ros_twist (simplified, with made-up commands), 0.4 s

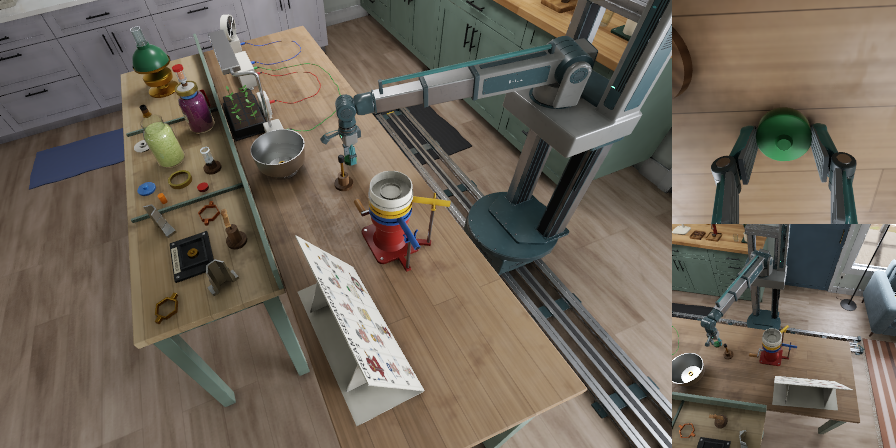R 768 -214 23, 0 0 -100, -1 -100 0, 49. Camera 1167 917 1071, -16 -62 -77, -93 36 -9

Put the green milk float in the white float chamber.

twist: {linear: {x: 0.008, y: 0.104, z: 0.145}, angular: {x: 0.00, y: 0.00, z: 0.00}}
gripper: {position: 0.046}
